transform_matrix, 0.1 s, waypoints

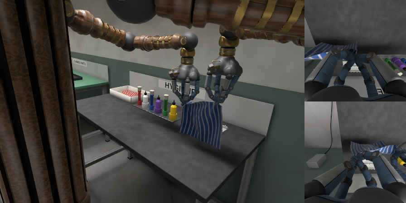R 535 -258 284, 0 0 -100, 70 71 0, 0, tips 0 0 179, 16 4 174, 3 10 169, -8 9 183. L 534 -73 231, 0 0 -100, -71 70 0, 0, tips 0 4 175, 12 -1 170, 0 -14 171, -14 -4 176. Base. Camera -197 -595 529, 66 68 -33, 72 -69 2
right matrix: -0.710 0.704 0.002 0.535 0.704 0.710 0.001 -0.258 -0.001 0.002 -1.000 0.284; gripper: 0.000; thumb: 0.000 0.000 0.179; index: 0.016 0.004 0.174; middle: 0.003 0.010 0.169; ring: -0.008 0.009 0.183
left matrix: -0.704 -0.710 0.001 0.534 -0.710 0.704 0.002 -0.073 -0.002 0.001 -1.000 0.231; gripper: 0.000; thumb: 0.000 0.004 0.175; index: 0.012 -0.001 0.170; middle: 0.000 -0.014 0.171; ring: -0.014 -0.004 0.176
base: 0.000 0.000 0.000

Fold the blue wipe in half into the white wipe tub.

right matrix: -0.711 0.703 -0.001 0.535 0.703 0.711 -0.003 -0.258 -0.001 -0.003 -1.000 0.284; thumb: 0.000 0.032 0.156; index: -0.016 0.000 0.150; middle: 0.000 -0.008 0.155; ring: 0.043 0.000 0.141
left matrix: -0.703 -0.711 -0.004 0.534 -0.711 0.703 -0.001 -0.072 0.003 0.002 -1.000 0.232; thumb: 0.000 -0.019 0.157; index: -0.007 0.000 0.155; middle: 0.000 0.009 0.155; ring: 0.021 0.000 0.148
